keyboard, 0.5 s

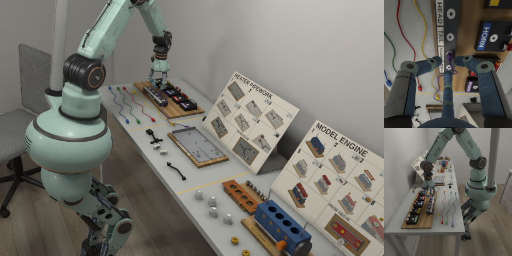R -101 713 1710, 0 100 -1, 100 0 2, 26, tips 0 -21 147, 18 11 147, -18 11 146. Base. Camera 807, 5 48 87, 100 -9 0

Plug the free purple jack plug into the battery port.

> r15
